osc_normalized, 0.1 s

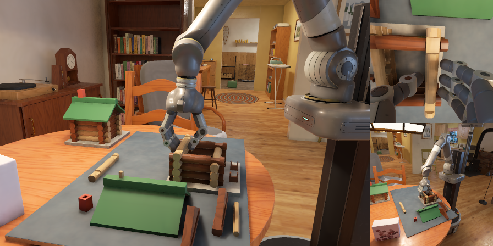R 526 48 122, 4 0 -100, 97 -25 4, 28, tips 0 -27 176, 30 24 178, 0 24 178, -30 25 178. Base. Camera 566 832 404, -6 -96 -27, -100 5 2

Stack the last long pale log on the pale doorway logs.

[0.000, 0.000, 0.046, 0.000, 0.000, 0.000, 0.62, 0.000, 0.000, 0.000, 0.000, 0.000, 0.000, 0.000, 0.000, 0.000, 0.000, 0.000, 0.000, 0.000, 0.000, 0.000]
